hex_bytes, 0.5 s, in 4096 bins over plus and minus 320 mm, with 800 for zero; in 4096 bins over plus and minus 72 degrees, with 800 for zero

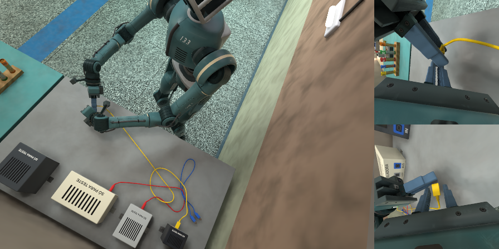R -298 1009 473, -1 74 -67, -33 63 70, 31. L -321 1016 447, -50 69 52, 59 71 -37, 7. Base. Camera 1091, 17 91 38, 98 -18 0

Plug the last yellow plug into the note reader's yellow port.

800800800800800800FFF800800800800800800FFF800800800
